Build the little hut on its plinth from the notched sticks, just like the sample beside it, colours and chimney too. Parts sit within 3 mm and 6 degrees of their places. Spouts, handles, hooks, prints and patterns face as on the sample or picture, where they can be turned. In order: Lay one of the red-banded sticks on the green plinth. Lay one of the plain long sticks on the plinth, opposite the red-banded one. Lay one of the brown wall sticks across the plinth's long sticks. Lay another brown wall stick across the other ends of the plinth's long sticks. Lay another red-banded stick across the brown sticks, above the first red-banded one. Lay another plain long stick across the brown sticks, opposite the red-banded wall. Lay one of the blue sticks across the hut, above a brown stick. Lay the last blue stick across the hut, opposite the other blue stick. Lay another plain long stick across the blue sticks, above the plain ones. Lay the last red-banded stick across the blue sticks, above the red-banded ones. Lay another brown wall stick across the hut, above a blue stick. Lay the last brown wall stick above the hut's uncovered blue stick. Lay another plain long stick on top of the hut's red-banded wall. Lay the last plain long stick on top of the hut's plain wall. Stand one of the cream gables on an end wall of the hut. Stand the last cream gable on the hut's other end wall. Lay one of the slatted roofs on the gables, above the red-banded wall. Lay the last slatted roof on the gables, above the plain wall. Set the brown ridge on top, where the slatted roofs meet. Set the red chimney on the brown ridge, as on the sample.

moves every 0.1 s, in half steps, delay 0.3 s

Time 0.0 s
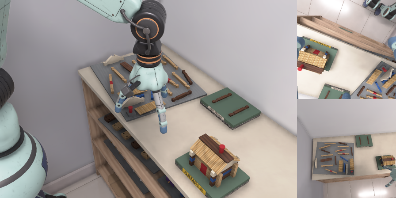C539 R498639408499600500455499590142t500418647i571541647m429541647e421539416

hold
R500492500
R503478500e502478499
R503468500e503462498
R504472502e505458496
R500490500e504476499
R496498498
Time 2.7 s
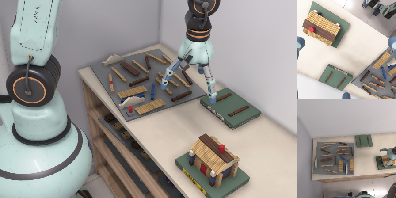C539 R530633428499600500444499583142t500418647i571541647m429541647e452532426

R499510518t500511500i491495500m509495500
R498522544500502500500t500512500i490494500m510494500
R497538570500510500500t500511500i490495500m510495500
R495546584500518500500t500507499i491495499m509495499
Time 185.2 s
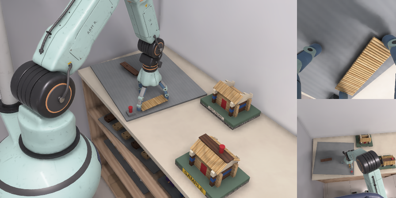C539 R499704502497600504555505417123t500440651i568532648m434531648e479564466

Ri495504500m503501500
Ri494502501m504499501
hold
R500496500i494499502m506497502
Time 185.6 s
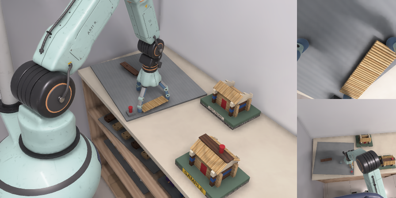C539 R498704502496600504555505417141t500424647i568539645m431542645e479564466

R500478500i494498502
R503454500500498500500i494497502m507496502
R513428498499488498500i494497503m508496503
R528414497497478500500i494497503
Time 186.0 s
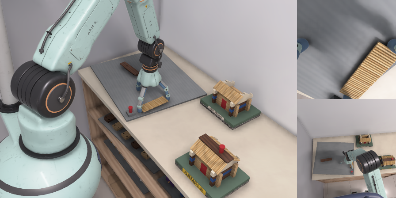C539 R499704502496600504555506417141t500424646i567542645m431542645e479564466

R541424494498470501500i493497503m508497503
R547446492498466501500i492496503m508497503
R552462493498466501500m509498503
R557472492500464500500m509498503
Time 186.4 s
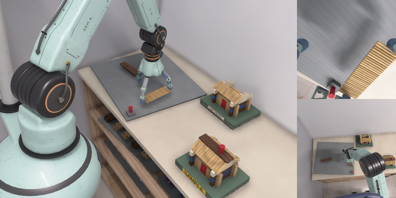C539 R502690502496600503562505422139t500424647i568540646m432539645e476556459

R560480490500464500500i491497502
R563486490497464500500m510498502
R564490489497464500500i490498502
R564492489500464500500m510499502
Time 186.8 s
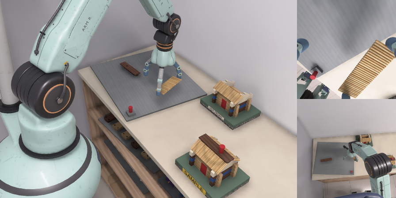C539 R513680500495600502580505441138t500424647i568538646m432538646e478554455

R563492490501464502500i489499503m510499503
R563492490500464500500m511499503
R563492490500464500500
R563492490498464501500i488499502
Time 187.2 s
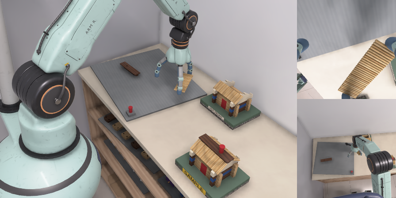C539 R526678498494600500593506465137t500424647i568537646m433538646e484557453

R563492490498464501500m512499502
R563492490501464502500
R564492489501464502500i488499503m513499502
R564492489500464500500i487499503
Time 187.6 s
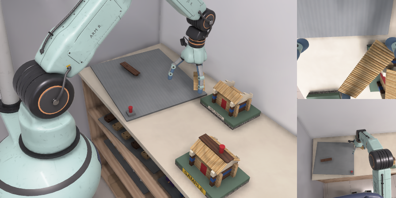C539 R540676496493600498599507492138t500424647i568538646m432538646e490562453

R563494490500464500500m513498503
R563494490500464503500i486498503m513498503
R567494490500464503500
R572496489501464502500i485498503m514498503
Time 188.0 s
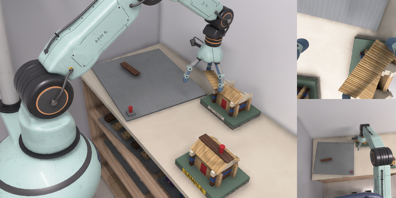C539 R554674494492600497598508519138t500424647i568538646m433538646e497569452

R576502488501472502500
R570510490501480502500i485498504
R550518493500488500500i484498504m515498503
R525520496i484497504
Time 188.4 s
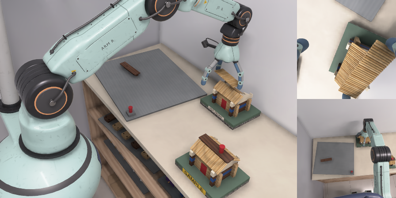C539 R569673492491599495589510545138t500424647i568539646m433538646e505581452

Rm515497503
R503502500
Ri483497503m516497503
Rm516497504
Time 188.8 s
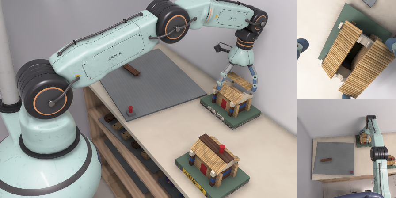C539 R580676491490599494584511554138t500424647i567539646m433538646e512596452

R500502500
R500508500i483497503m517497504
R500514500i483497503
R500516500m518497504
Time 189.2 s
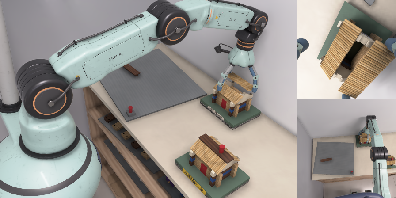C539 R580676491491599494584511554138t500424647i567538646m432538646e512597452

R500514500m519497504
R500512500i483497503m519496504
R500510500m520496504
R499508498i482497503
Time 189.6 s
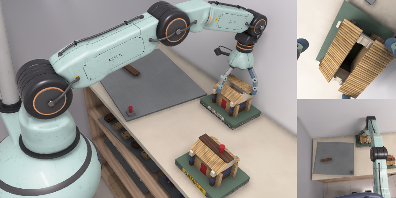C539 R580679491491599494584511554138t500424647i566538646m432539646e512598452

R499508498
R499508498m521496503
R497510500
hold
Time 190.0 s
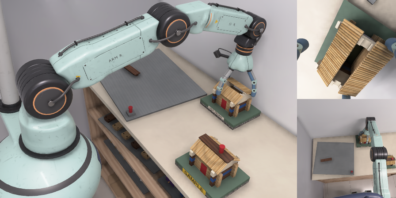C539 R580681491491599494584511554138t500424647i567538646m432539646e512599452

Ri481497504m521496504
R499500498
Ri480497504
Rm521496504
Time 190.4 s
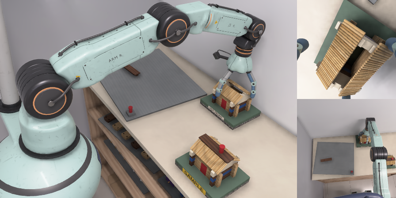C539 R580683490491599494584511554137t500424647i567538646m433538646e512599452

hold
Ri505503499m495503499
Ri509505496m491505496
Ri512507494m488507495
Ri511506495m490506495
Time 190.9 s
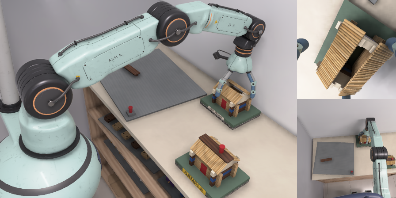C539 R580683490491599494584511554137t500424647i568539646m433538646e512598452

Ri504502499m496502499
Ri500500501m499501500
hold
Rm500500501
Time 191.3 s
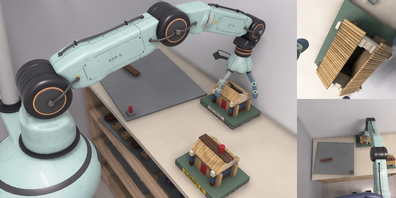C539 R580683490491599494584511554142t500424647i578545641m423544642e512598452

hold
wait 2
R498478501
R492456506500498500500
R466454525502488499500
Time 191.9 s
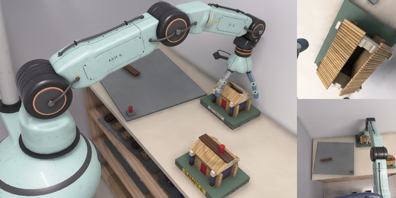C539 R580683490491599494584511554142t500424646i578545642m421545643e512598452

R442466546503476500500
R438482551503468500500
R448498541503464500500
R458504531504464502500
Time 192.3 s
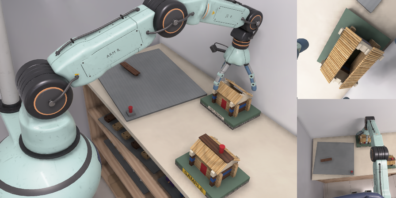C539 R575675494492600495580510559142t500424647i578545642m421545643e510592453

R464504529506462501500
R466506528504462499500
R468506527503462500500
R468508527503462500500
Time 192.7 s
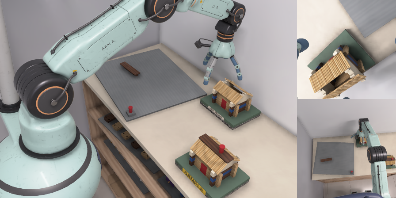C539 R564674502493600495562508578142t500424647i578545642m421545643e503583457

R468506527504462499500
R466506525504462499500
R466506525503462500500
R468506527503462500500
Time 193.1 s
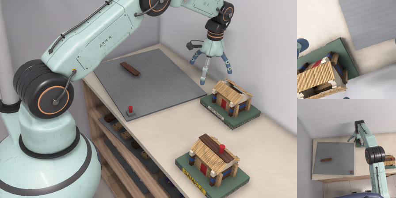C539 R557676507494600496540506591142t500424647i578545642m421545643e499579459

R469506526504464499500
R466508525503462498500
R466508525502462499500
R468506527502462499500
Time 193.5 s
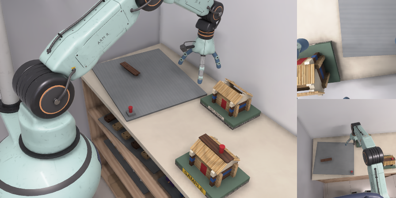C539 R549677514496600498509503600142t500424647i578545642m421545643e495577462

R469506526502462499500
R466506525503462498500
R466506525503462498500
R468506527502462499500
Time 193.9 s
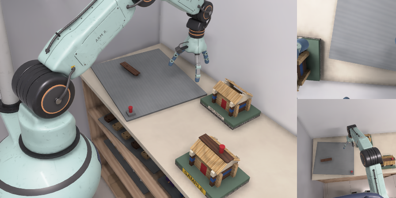C539 R542679519498600498480501598142t500424647i578545642m421545643e491575464

R468508527502462499500
R468508527502462499500
R468506524502464499500
R466506525502462499500
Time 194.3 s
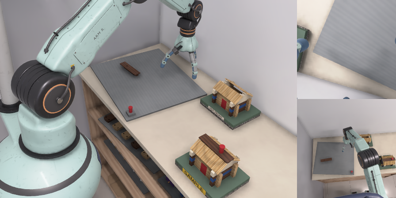C539 R535680525499600500452500588142t500424647i578545642m421545643e488573467

R466506525502462499500
R468508527500462497500
R468508527500462497500
R468506527502462499500
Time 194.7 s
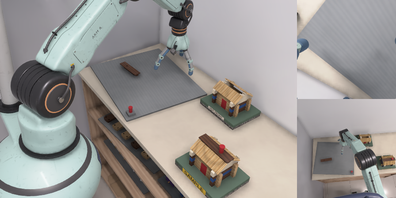C539 R529681529500600501432500573142t500424647i578545642m421545643e484573470

R466506525502462499500
R466506525500462497500
R466506525502462496500
R469508526500464497500
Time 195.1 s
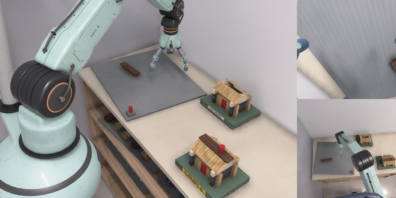C539 R521683536501600502412500548142t500424647i578545642m421545643e481573473

R469506526500462497500
R466506525500462497500
R465506526500462497500
R466508525499462496500
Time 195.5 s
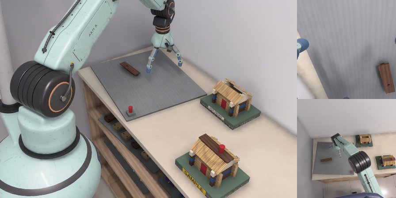C539 R514684541503600503402502521142t500424647i578545642m421545643e477574476

R469508526499462496500
R468508527500462497500
R466506525500464497500
R466506525499464496500
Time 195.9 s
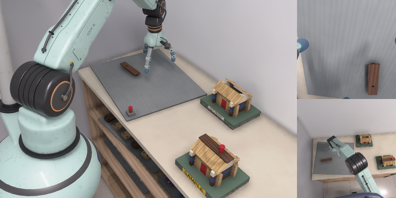C539 R506686547505600504400505492142t500424647i578545642m421545643e473574479

R464508529499462496500
R460512533499462496500
R453516538499464496500
R450522540499468496500
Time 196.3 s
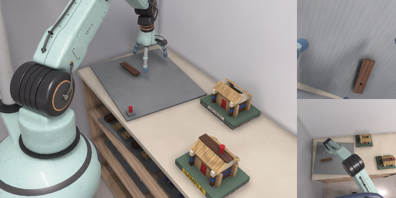C539 R500687551506600505406507468142t500424647i578545642m421545643e469576482

R450528540500476497500
R463530528500486500500
R481524514500494500500
R494514505
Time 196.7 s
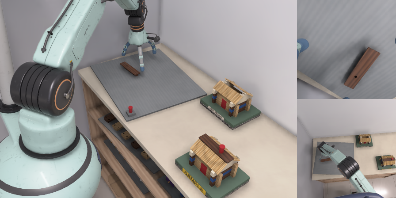C539 R489691560508599506420510441142t500424647i578545642m421545643e464580486

hold
hold
hold
R502508499t500494500i493496504m508496504
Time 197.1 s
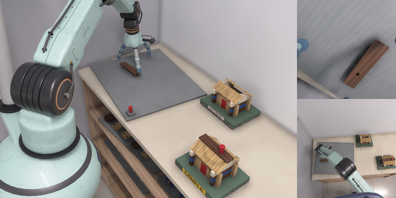C539 R485696563508599506422510438142t500424647i578545642m421545643e461585490

R500518500
R500526500t500495500
R500526500
R500520500
R500512500
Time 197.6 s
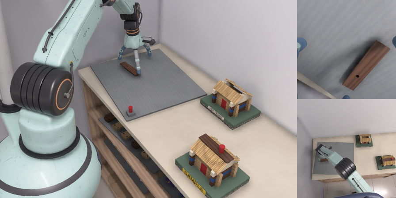C539 R485698563508599506422510438142t500420647i574542645m426542645e462586490

hold
hold
hold
Ri498499500m501500499
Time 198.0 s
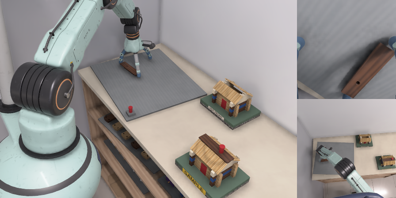C539 R485702563508599506422510438142t500418647i572541646m429541647e462589491

hold
Rm501499499
Ri497499500m503498500
Rm504497501
Ri496499500m505497501
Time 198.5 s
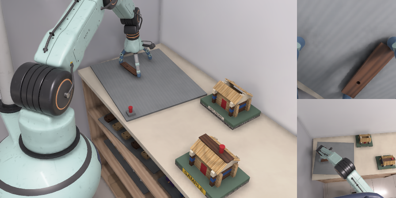C539 R485702563508599506422510438142t500418647i570540646m430541646e462589491

Ri496499500m507497501
Ri494498501m508497502
Ri491497502m510497502
Ri488496503m512498502
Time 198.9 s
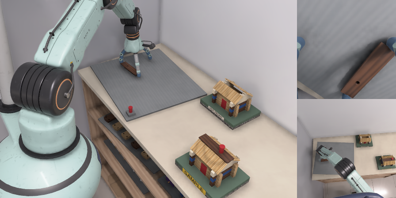C539 R485702563508599506422510438142t500418647i569539646m432538646e462589491

Ri484495504m514498503
Ri484497504m516499503
R500496500
R502478499
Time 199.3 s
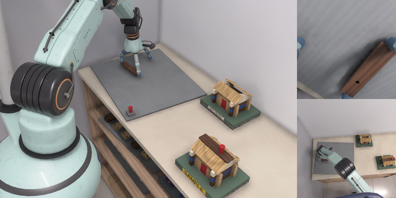C539 R485702563508599506422510438142t500418647i569538645m434537646e462589491

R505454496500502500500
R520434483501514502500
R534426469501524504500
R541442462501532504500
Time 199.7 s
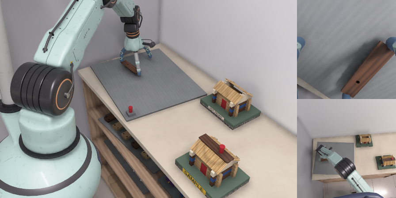C539 R485699563508599506422510438142t500418647i569538646m434538646e462587490

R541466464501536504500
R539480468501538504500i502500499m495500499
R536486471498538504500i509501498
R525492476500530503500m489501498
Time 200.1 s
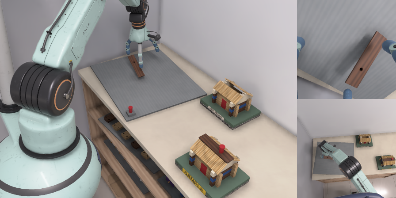C539 R492686556507600506411509455129t500418647i558537648m444537648e464577484

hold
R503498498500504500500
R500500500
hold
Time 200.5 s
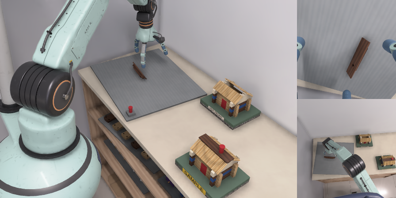C539 R499683551506600505403507477137t500418647i564537647m436537647e468573480

R497502500i507504500m493504500
R483510498500496500500
R465522496499492498500i505503500
R445534494498488497500
R431546492499486496500
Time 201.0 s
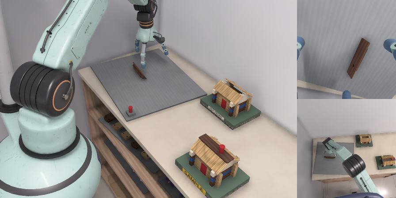C539 R499683551506600505403507478140t500418647i566538647m434538647e468573480

R426550491499484496500
R424550489498484497500
R436542491499486498500
R448534491499490498500
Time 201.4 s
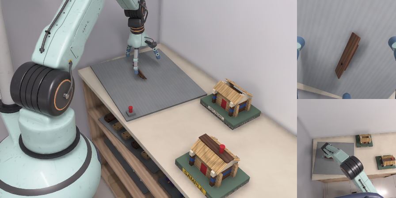C539 R488690549507600504405508470142t500418647i571541647m429541647e464573482

R463526490
R474518492
R482510493
R484504492
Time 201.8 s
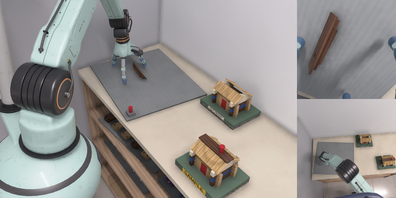C539 R474699547509599504409510460142t500418647i571541647m429541647e457574485

R482500493
R482500493
R485502494
R488500494
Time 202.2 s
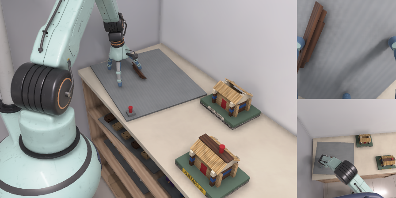C539 R469702545509599504409510460142t500418647i571541647m429541647e455574486

R492494496
R497490500
R505486504
R515484506
